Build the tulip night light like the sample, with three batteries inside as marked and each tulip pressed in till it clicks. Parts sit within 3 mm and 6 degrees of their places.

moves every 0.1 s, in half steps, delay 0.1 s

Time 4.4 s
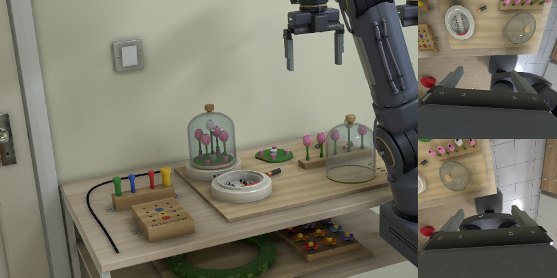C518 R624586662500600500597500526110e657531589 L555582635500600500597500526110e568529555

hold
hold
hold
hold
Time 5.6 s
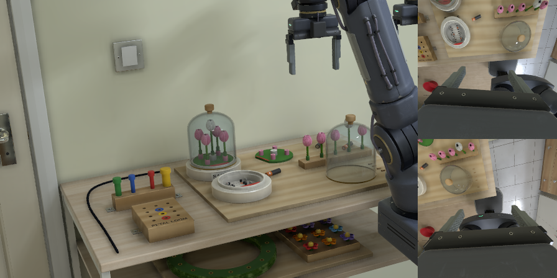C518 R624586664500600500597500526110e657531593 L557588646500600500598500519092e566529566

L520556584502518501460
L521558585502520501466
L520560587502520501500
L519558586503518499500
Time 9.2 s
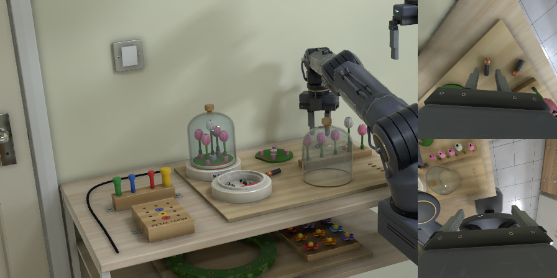C518 R624586664500600500597500526110e657531593 L572657733500600500591500458036e576592655

L501534498
L501518498
hold
hold
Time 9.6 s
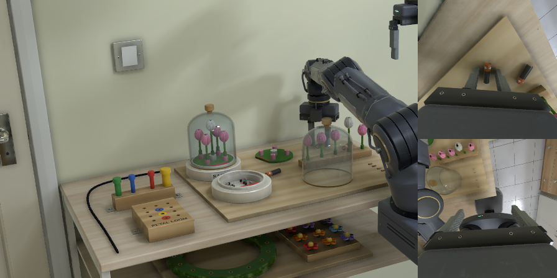C518 R624586664500600500597500526110e657531593 L572665733500600500591500458036e576595656

L501498496500500500464
hold
hold
hold
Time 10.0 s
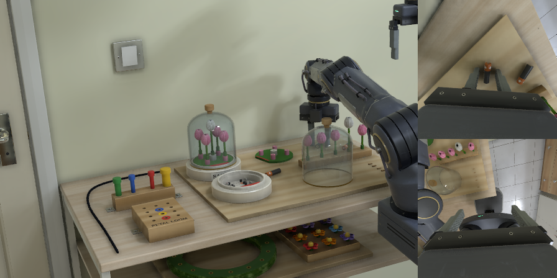C518 R624586664500600500597500526110e657531593 L572665733500600500591500458033e576595655

hold
hold
hold
hold
L499476494500502500500
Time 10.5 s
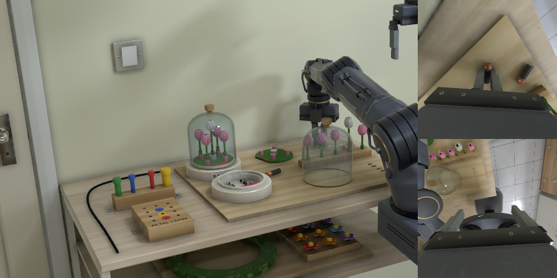C518 R624586664500600500597500526110e657531593 L572665733500600500591500458013e576595655

L492456487500506500500
L472458466500510500500
L450476442500514500500
L437484425500518500500
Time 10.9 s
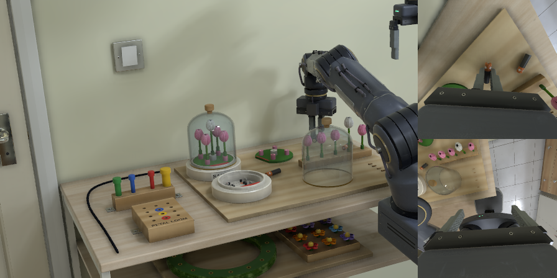C518 R624586664500600500597500526110e657531593 L568659729500600500589500454013e572587653

L433484417500520500500
L431486413500520500500e428440436
L433486417498520499500
L431486416498520499500
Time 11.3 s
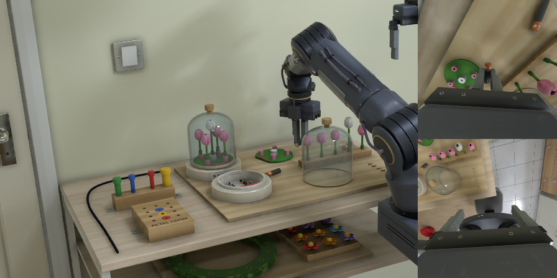C518 R624586664500600500597500526110e657531593 L553656712500600500581501441013e557570640

L432486419500520500500
L430488415500520500500
L431486416499520502500
L431486416499520502500
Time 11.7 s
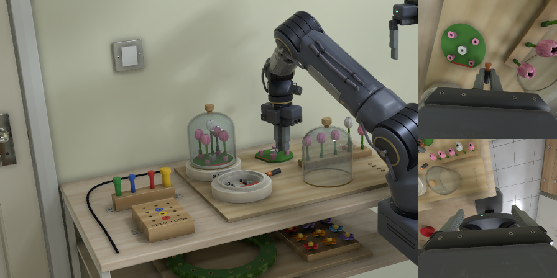C518 R624586664500600500597500526110e657531593 L538653694500600500571500430013e546562626

L434486420500520500500
L430486418500520500500
L430486415500520500500
L431486416500520500500
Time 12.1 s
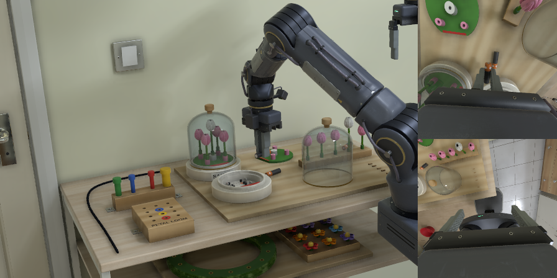C518 R624586664500600500597500526110e657531593 L523651677499600500560501420013e540555612

L432486419498520499500
L437492425497520501500
L444500433499518502500
L464512453
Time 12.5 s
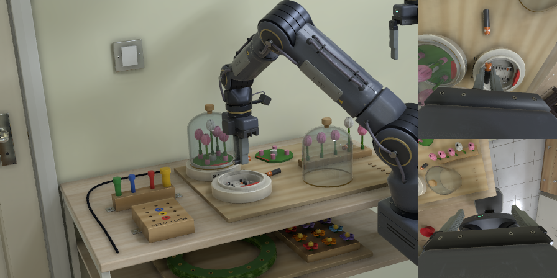C518 R624586664500600500597500526110e657531593 L509649661500600500548500412013e536552599

L481522475500504500500
L496522492
hold
hold
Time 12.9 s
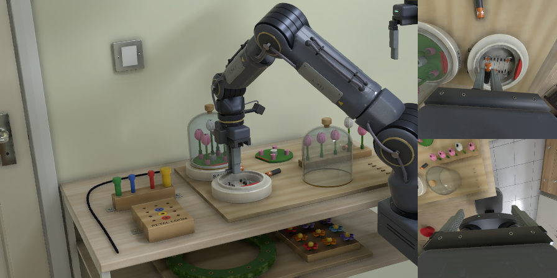C518 R624586664500600500597500526110e657531593 L505653656500600500545500411013e534553596

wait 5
L503498499
hold
hold
L504516501
L506532502
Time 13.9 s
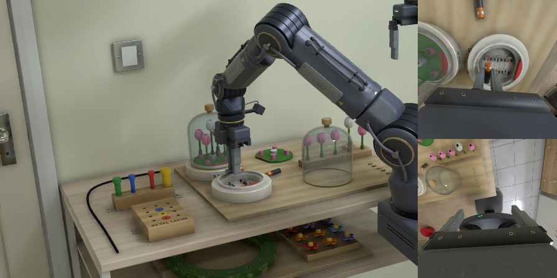C518 R624586664500600500597500526110e657531593 L505653656500600500545500411013e534553596

L506536502
L504528501
L503520499
L501516498
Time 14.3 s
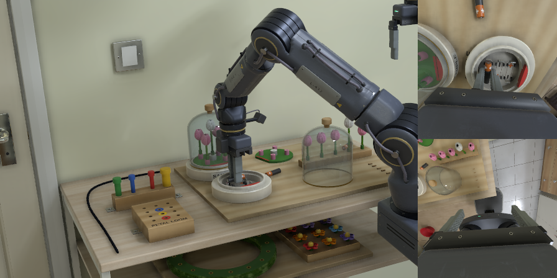C518 R624586664500600500597500526110e657531593 L505660657500600500545500411013e532556599

L501516498
L502518497
L501516498
L501514498
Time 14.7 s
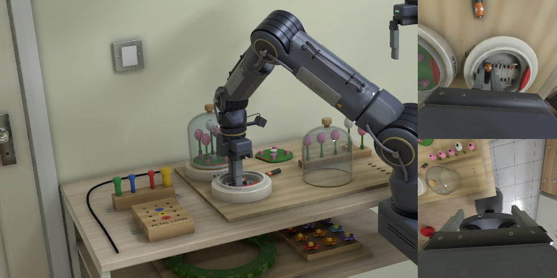C518 R624586664500600500597500526110e657531593 L506662657499600500545500411013e532557599

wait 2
L501506498
L501500498500500500510
L501498498500500500505
hold
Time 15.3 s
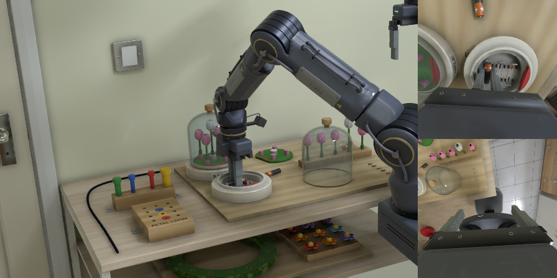C518 R624586664500600500597500526110e657531593 L505662657500600500545500411013e532557599

hold
hold
hold
L504494498
L504478498
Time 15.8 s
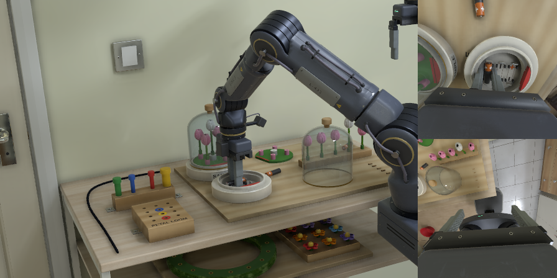C518 R624586664500600500597500526110e657531593 L505662657500600500545500411018e532557599

L504460501
L516450511502496501500
L536450525500490500518
L558466543500486500500
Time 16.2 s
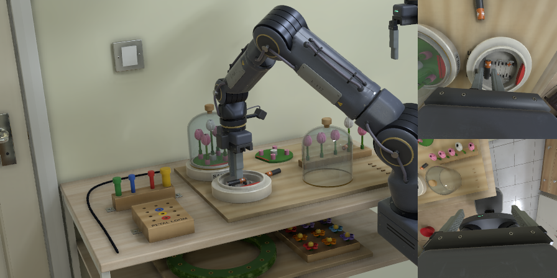C518 R624586664500600500597500526110e657531593 L506656658499600500546500411018e534554598

L570488553500484500500
L577500558500484500500
L575502557500486500500e513508541
L569506552500488500500
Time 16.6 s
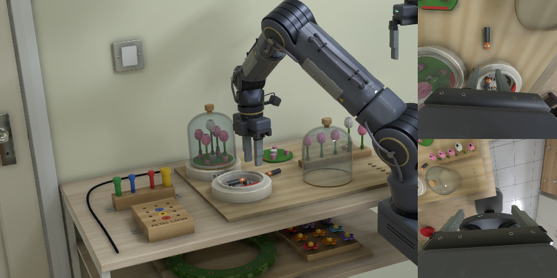C518 R624586664500600500597500526110e657531593 L520652668499600500555500417036e539552604

L553514539500490500500
L535522524500494500500
L515524510
L504514501
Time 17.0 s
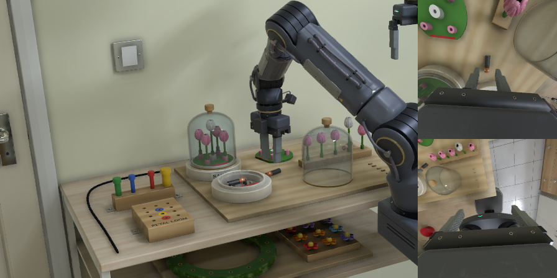C518 R624586664500600500597500526110e657531593 L531655677500600500561500421036e541554611

hold
hold
L503498499
hold
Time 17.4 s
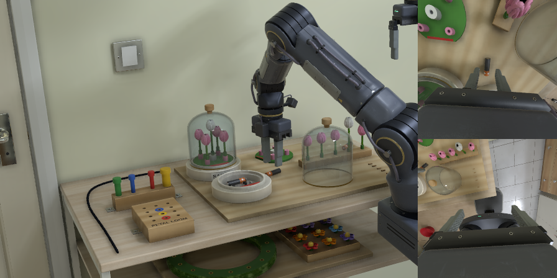C518 R624586664500600500597500526110e657531593 L532657678500600500561500421036e541555612

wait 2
L501516498
L500532500
L500538500
L501528498
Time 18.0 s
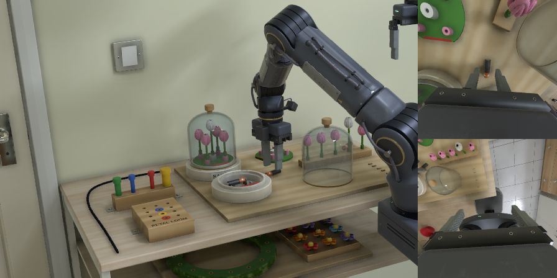C518 R624586664500600500597500526110e657531593 L531660678500600500561500421036e540557614

L502516497
hold
hold
L503498499500500500464
